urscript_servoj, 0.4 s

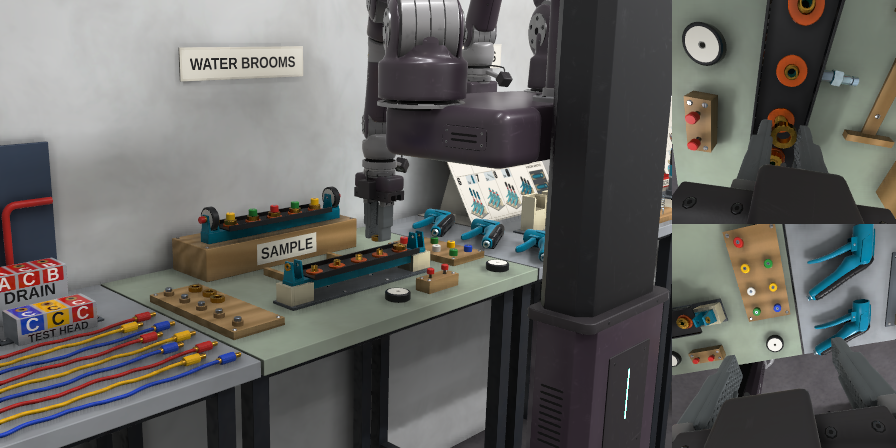R joints 28 29 16 111 0 24 -28, 377 -358 1076, 0 0 -100, 0 -100 0, 94. L joints -38 51 42 67 -1 21 129, 386 -63 900, 0 0 -100, 100 1 0, 26. Torso joints 882. Base. Camera -739 1107 1298, 71 -66 -23, -68 -73 0
servoj([0.4861, 0.5019, 0.2814, 1.9323, -0.0025, 0.4258, -0.4840]) # right
rq_move(0) # right
servoj([-0.6582, 0.8852, 0.7256, 1.1644, -0.0117, 0.3631, 2.2479]) # left
rq_move(185) # left
set_torso([0.882])
set_base([0.000, 0.000, 0.0000])

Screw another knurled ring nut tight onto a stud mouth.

servoj([0.4872, 0.5020, 0.2814, 1.9322, -0.0006, 0.4261, -0.4868]) # right
servoj([-0.6617, 0.9122, 0.7249, 1.1460, -0.0036, 0.3487, 2.2452]) # left
rq_move(254) # left
set_base([0.000, 0.000, -0.0002])
